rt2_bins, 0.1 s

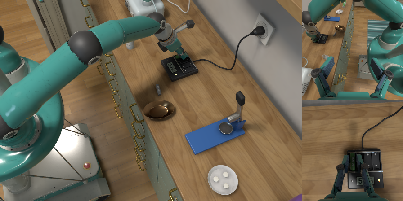R 748 -63 45, 52 0 -85, 0 -100 0, 22. L 356 146 286, 12 -75 -65, -99 -10 -6, 96. Camera 327 -723 903, 21 49 -84, 92 -40 0

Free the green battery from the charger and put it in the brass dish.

0 128 128 128 127 127 128 223 128 128 128 128 128 128 0
